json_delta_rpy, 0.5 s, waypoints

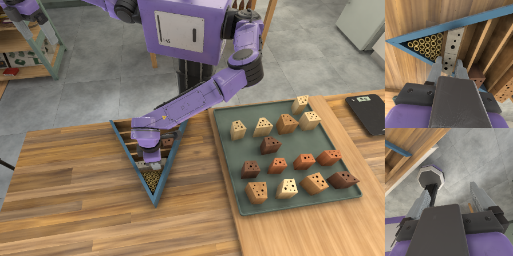R 388 -413 352, 0 0 -100, 0 -100 0, 94. L 597 63 84, 0 0 -100, -90 -44 0, 32. Base. Camera 875 287 787, -53 -17 -83, -30 95 0

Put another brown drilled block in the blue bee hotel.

{"right": {"position": {"x": -0.9, "y": 0.0, "z": 0.4}}, "left": {"position": {"x": -17.9, "y": 57.3, "z": 60.0}, "rotation": {"roll": 0.1, "pitch": 0.2, "yaw": 0.5}, "grip": 0.55}, "base": {"forward": 0.0, "left": 0.0, "turn_left": -0.1}}
